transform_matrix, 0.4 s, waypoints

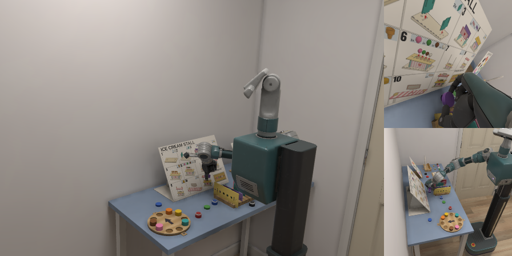R 577 -209 102, -11 -11 -99, 66 -75 1, 16, tips 17 25 106, 17 67 108, 7 44 63, -10 41 57, -21 40 52. Base. Camera -730 1030 910, 73 -62 -28, -64 -77 4
matrix: 0.746 0.657 -0.111 0.577 0.648 -0.754 -0.109 -0.209 -0.156 0.010 -0.988 0.102; gripper: 0.016; thumb: 0.017 0.025 0.106; index: 0.017 0.067 0.108; middle: 0.007 0.044 0.063; ring: -0.010 0.041 0.057; little: -0.021 0.040 0.052
base: 0.000 0.000 0.000

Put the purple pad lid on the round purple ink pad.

matrix: 0.849 0.514 -0.124 0.563 0.505 -0.857 -0.097 -0.288 -0.156 0.020 -0.988 0.080; gripper: 0.001; thumb: 0.018 0.030 0.104; index: 0.018 0.059 0.104; middle: 0.006 0.045 0.063; ring: -0.010 0.042 0.057; little: -0.021 0.042 0.051
